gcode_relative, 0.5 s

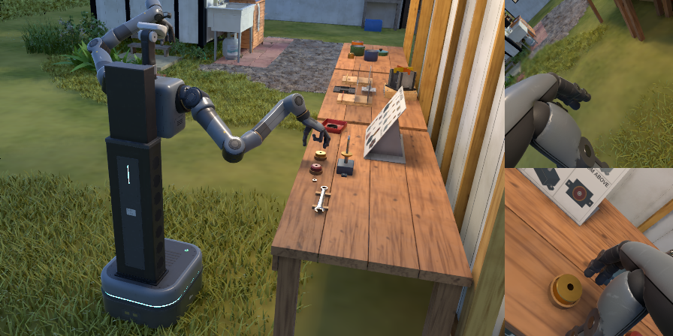R 227 -733 928, 0 -2 -100, 18 -98 2, 73, tips 16 2 124, 28 91 125, 6 91 124, -13 40 66. L 578 184 1253, 0 0 -100, -100 -1 0, 96, tips 17 13 122, 29 -106 123, 6 -107 125, -18 -107 121. Base. Camera -1837 -1078 1719, 87 27 -41, 31 -95 4

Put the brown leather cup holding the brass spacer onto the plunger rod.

T1 G91 G1 X13.8 Y-18.1 Z-12.7 A0.0 B0.0 C0.0 S72.9
